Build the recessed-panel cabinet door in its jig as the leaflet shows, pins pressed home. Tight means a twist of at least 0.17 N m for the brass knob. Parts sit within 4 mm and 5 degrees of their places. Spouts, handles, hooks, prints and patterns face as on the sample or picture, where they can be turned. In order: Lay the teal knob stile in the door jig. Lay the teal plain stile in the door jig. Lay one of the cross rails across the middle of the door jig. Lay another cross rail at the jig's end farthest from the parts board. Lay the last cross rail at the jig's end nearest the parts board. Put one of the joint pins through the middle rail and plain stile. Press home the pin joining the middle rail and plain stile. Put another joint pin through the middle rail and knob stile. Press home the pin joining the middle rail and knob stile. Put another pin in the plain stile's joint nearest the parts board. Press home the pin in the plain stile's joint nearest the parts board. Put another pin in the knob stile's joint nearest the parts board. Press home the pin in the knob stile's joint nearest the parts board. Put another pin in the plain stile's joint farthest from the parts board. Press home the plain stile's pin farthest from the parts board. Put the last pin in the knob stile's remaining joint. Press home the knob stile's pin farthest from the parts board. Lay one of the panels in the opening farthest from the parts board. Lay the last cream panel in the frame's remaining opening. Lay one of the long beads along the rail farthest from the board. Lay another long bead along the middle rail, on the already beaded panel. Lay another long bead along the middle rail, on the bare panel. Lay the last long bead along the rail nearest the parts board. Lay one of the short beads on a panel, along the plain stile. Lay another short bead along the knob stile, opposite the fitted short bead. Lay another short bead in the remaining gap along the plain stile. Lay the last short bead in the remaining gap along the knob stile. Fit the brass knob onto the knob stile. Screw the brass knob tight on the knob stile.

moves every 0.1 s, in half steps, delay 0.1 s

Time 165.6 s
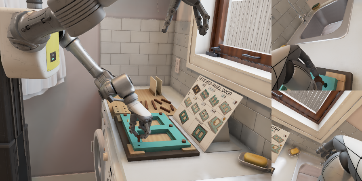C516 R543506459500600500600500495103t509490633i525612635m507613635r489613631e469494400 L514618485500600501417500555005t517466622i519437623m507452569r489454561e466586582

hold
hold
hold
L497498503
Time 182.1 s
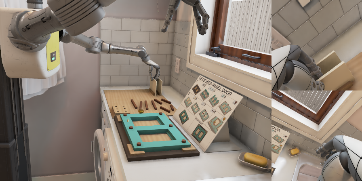C516 R543506460500600500600500495103t509490633i525612635m507613635r489613631e469494400 L543607705500600500402500482003t517461635i525441635m506441635r489443632e434547674

Lt502478491r500505498
Lt502479492i498510496
Lt502479492
Lt502479492
Lt502479492
Lt502479492
L496486498t502479492
L496468498t502479492
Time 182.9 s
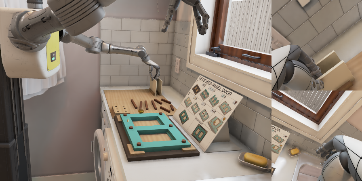C516 R543506460500600500600500495103t509490633i525612635m507613635r489613631e469494400 L543607705500600500402500482001t517458634i524441635m507441635r488442632e434547674

L496446489t502479492r501506497
L497430472t502479492e494466513
L495428452500502500500t502479492
L494436425500508500500t501479492r500502499
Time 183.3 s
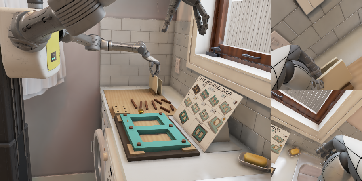C516 R543506460500600500600500495103t509490633i525612635m507613635r489613631e469494400 L543598703500600500402500482001t517458634i524440635m507442635r489444631e432542677

L494456405499516502500t501479492
L494478396499522502500t501479492
L494494392500526500500t501479492
L494498392498528499500t501479492
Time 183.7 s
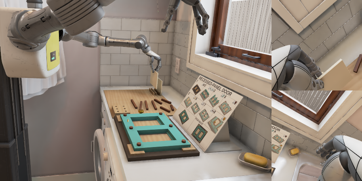C516 R543506459500600500600500495103t509490633i525612635m507613635r489613631e469494400 L542588684500600501400500493001t517458634i524440635m507442635r489444631e428538679

L492498391497530501500t501479492
L493498389497530501500t501479492
L495498390498530499500t501479492
L495498390498530499500t501479492
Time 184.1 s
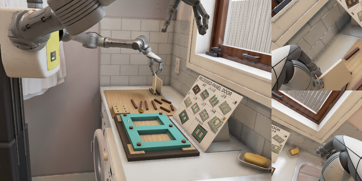C516 R543506460500600500600500495103t509490633i525612635m507613635r489613631e469494400 L541588661500600500401500514001t517458634i524440635m507442635r489444631e428540678

L493498389499530502500t501479492
L492498391499530502500t501479492
L494498392498530499500t501480492
L494498392498528499500t501480492
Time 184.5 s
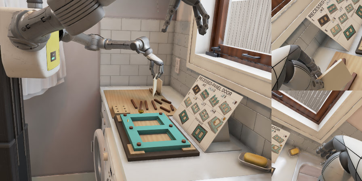C516 R543506459500600500600500495103t509490633i525612635m507613635r489613631e469494400 L540588637500600501407500536001t517458634i524440635m507442635r489444631e433543676

L494496392498528499500t501480492
L494498392500530500500t501479492
L494498392499530502500t501479492
L493498394497528501500t501480492
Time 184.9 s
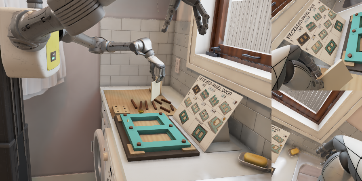C516 R543506459500600500600500495103t509490633i525612635m507613635r489613631e469494400 L539588613500600501417500555001t517458634i524440635m507442635r489444631e442547670

L493498394498528499500t501480492
L493496394498528499500t501480492
L493496394500528500500t501479492
L493498394500528500500t501480492
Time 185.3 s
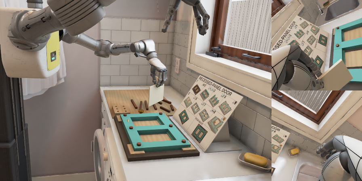C516 R543506459500600500600500495103t509490633i525612635m507613635r489613631e469494400 L538588590500600500431500572001t517458634i524440635m507442635r489444631e453551662

L493498394498526499500t500480492
L493496394498520499500t500480492
L492496396498516499500t500480492
L492498396500512500500t500480492
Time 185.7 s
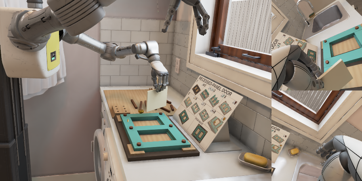C516 R543506459500600500600500495103t509490633i525612635m507613635r489613631e469494400 L537588566500600500445500584001t517458634i524440635m507442635r489444631e464554650

L494498396500508500500t500480492
L493498394t500480492
L493498394t500480492
L492496396t500480492
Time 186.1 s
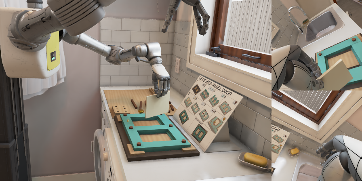C516 R543506459500600500600500495103t509490633i525612635m507613635r489613631e469494400 L536588543499600500451499587001t517458634i524440635m507442635r489444631e475557635

L491496397t500480492
L491498397t500480492
L493500403t500480492
L494504416t500480492
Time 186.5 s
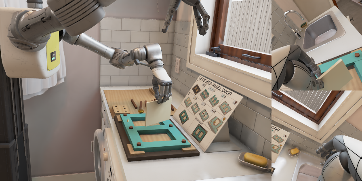C516 R543506459500600500600500495103t509490633i525612635m507613635r489613631e469494400 L535588519499600500451499587001t517458634i524440635m507442635r489444631e482558616

L494512440t500480492
L496520474t500480492
L497518497t500480492
L498510505t500480492
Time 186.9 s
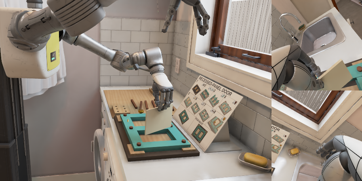C516 R543506459500600500600500495103t509490633i525612635m507613635r489613631e469494400 L535591505499600500451499587001t517458634i524440635m507442635r489444631e484560605

Lt500480492
Lt500480492
Lt500480492
Lt500480492
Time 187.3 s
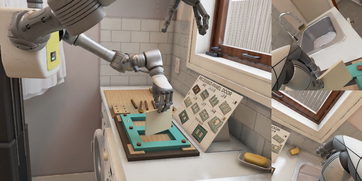C516 R543506459500600500600500495103t509490633i525612635m507613635r489613631e469494400 L535593506500600500451500587001t517458634i524440635m507442635r489444631e484561605

Lt500480492
L498498505t500480492
Lt499480492
Lt499480492
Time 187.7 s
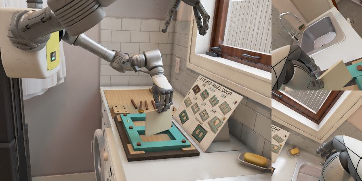C516 R543506459500600500600500495103t509490633i525612635m507613635r489613631e469494400 L535593506500600500451500587001t517458634i524440635m507442635r489444631e484561605

Lt499480492
Lt499480492
L497500503t499480492
L497510503500506500500t499480492
L497524503497510501500t499480492
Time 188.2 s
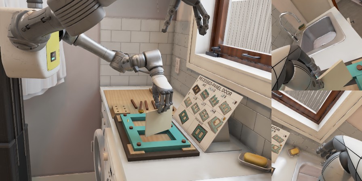C516 R543506459500600500600500495103t509490633i525612635m507613635r489613631e469494400 L535593506500600500451500587001t517458634i524440635m507442635r489444631e484561605

L497530501497514501500t499480492
L497530497499518502500t499480492
L499520487499524502500t499480492
L503508479498530499500t499480492r500502499
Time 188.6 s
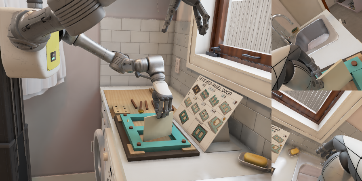C516 R543506459500600500600500495103t509490633i525612635m507613635r489613631e469494400 L534600505498600499463500593001t517458634i524440635m507442635r489444631e483562605

L503502475500534500500t499480492
L503502475500532500500t499480492
L502500481498526499500t499480492
L499498488498518499500t499480492i499511496
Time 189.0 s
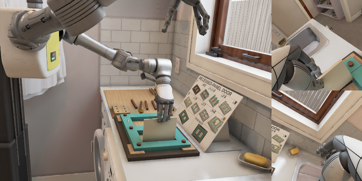C516 R543506459500600500600500495103t509490633i525612635m507613635r489613631e469494400 L536602499498600499486500599001t517458634i524440635m507442635r489443631e487557599

L497496497500508500500t499480492
L497496501500502500500t499480492
Lt499480492
Lt499480492
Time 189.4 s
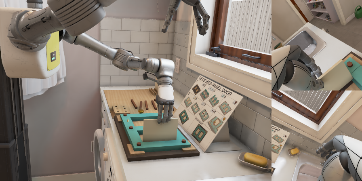C516 R543506459500600500600500495103t509490633i525612635m507613635r489613631e469494400 L536602498498600499492501600001t517458634i525440635m507441635r489443631e488556596

L497498503498500499500t498482493i499509496m499504498r500502499
L493504515486500498500t498485494i499508497
L489508530472500498500t498487496i499506498m500503499r500501500
L488510541466500498500t498489496i499506498m500502499e466546561
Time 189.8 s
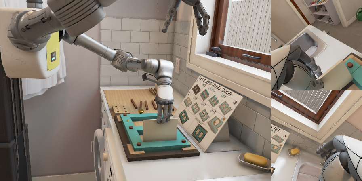C516 R543506459500600500600500495103t509490633i525612635m507613635r489613631e469494400 L535603499499600492492508599001t517458634i525440635m506441635r489443631e486558598

L487508543466500498500t498490496i499505498
L488510541468500499500t498491497
L489512539470500498500t498492497
L489516539475500497500t498492498m500501500
